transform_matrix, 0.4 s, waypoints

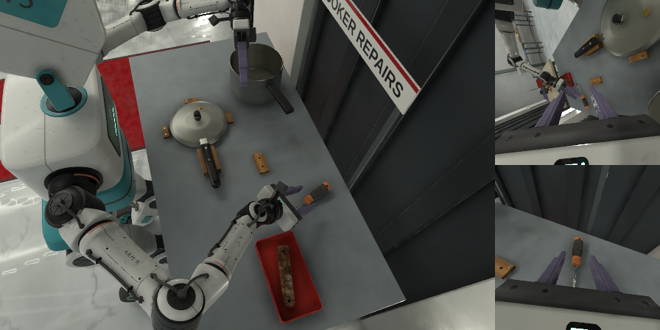R 624 -256 54, 78 25 -57, 30 -95 -1, 60. L 532 100 230, -18 -81 -56, 17 54 -83, 60. Base. Camera 301 -604 971, 17 48 -86, 95 -30 2
right matrix: 0.546 0.300 0.783 0.624 0.167 -0.954 0.249 -0.256 0.821 -0.006 -0.570 0.054; gripper: 0.060
left matrix: -0.968 0.172 -0.181 0.532 0.246 0.536 -0.807 0.100 -0.042 -0.826 -0.562 0.230; gripper: 0.060
base: 0.000 0.000 0.000

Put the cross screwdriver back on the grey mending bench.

right matrix: 0.547 0.301 0.781 0.592 0.167 -0.954 0.250 -0.266 0.820 -0.006 -0.572 0.118
left matrix: -0.969 0.172 -0.179 0.531 0.245 0.536 -0.808 0.100 -0.043 -0.826 -0.562 0.230
